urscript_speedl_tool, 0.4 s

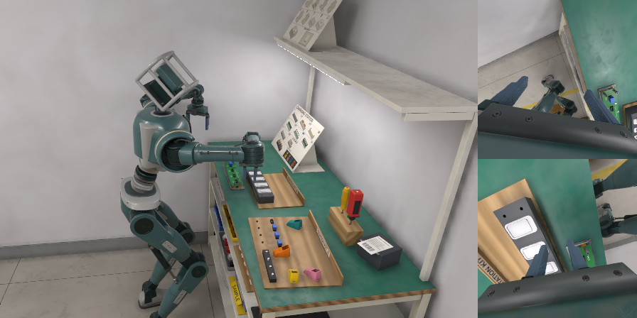R 97 904 1725, 0 100 0, -100 0 -6, 38. L -197 814 2173, 1 100 0, 91 -1 -41, 110. Base. Camera 997, 2 42 91, 100 -5 0

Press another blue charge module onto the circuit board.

speedl(in_tool([0.206, -0.046, -0.002, 0.00, -0.01, -1.22]), a=5) # right
rq_move(168) # right
speedl(in_tool([0.000, 0.000, 0.000, 0.00, 0.00, 0.00]), a=5) # left
rq_move(0) # left
set_base([0.000, 0.000, 0.000])
